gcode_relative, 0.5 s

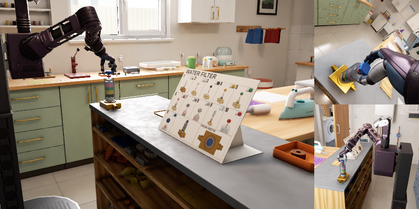R 450 -96 210, -1 0 -100, 97 22 -1, 45, tips 13 10 105, 20 68 105, 6 68 105, -9 34 55, -18 33 50. Base. Camera -122 -1652 419, 48 84 -24, 87 -50 -1

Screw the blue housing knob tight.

G91 G1 X0.0 Y-0.1 Z0.4 A0.0 B-0.3 C44.0 S45.3
